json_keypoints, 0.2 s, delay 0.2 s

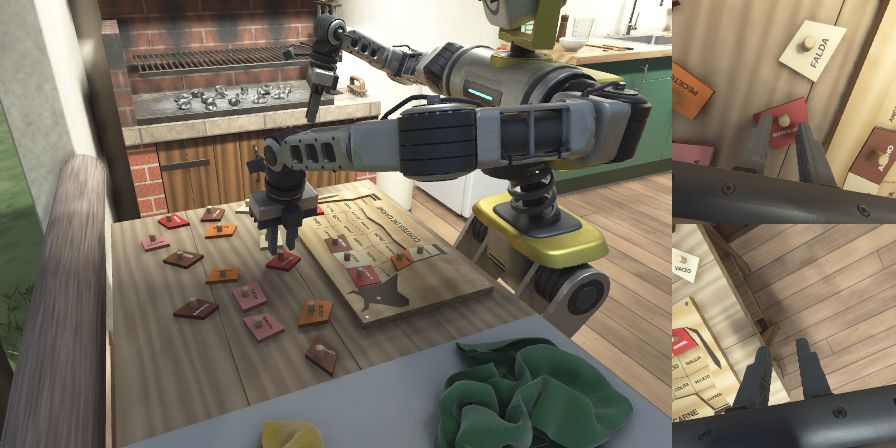R 315 -422 171, 24 -4 -97, -15 -99 0, 25. L 479 -31 41, 5 -24 -97, -98 -22 1, 25. Base. Camera 613 746 498, -26 -84 -47, -95 30 0
{"right": {"points": [286.3, -417.5, 287.0, 318.5, -399.8, 170.5, 311.9, -444.7, 170.7]}, "left": {"points": [473.0, -1.3, 157.4, 456.7, -35.5, 41.3, 500.9, -25.6, 41.0]}, "base": [0.0, 0.0, 0.000]}

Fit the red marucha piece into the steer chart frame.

{"right": {"points": [286.5, -417.7, 287.3, 318.7, -400.0, 170.8, 312.1, -444.9, 171.0]}, "left": {"points": [474.0, -4.7, 140.6, 457.8, -39.0, 24.5, 502.0, -29.1, 24.2]}, "base": [-0.1, 0.0, 0.000]}
